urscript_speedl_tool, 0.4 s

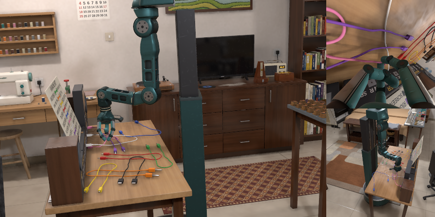R -328 589 1864, 4 82 -57, 6 -58 -82, 15, tips 0 29 105, 8 5 153, -8 5 152. Base. Camera 628, -1 23 97, 100 5 0

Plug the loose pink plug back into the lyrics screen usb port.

speedl(in_tool([0.068, -0.081, -0.056, 0.00, 0.00, 0.00]), a=5)
rq_move(254)
set_thumb([0.000, 0.000, 0.004])
set_index([0.000, 0.000, 0.000])
set_middle([0.000, 0.000, 0.000])
set_base([0.000, 0.000, 0.000])
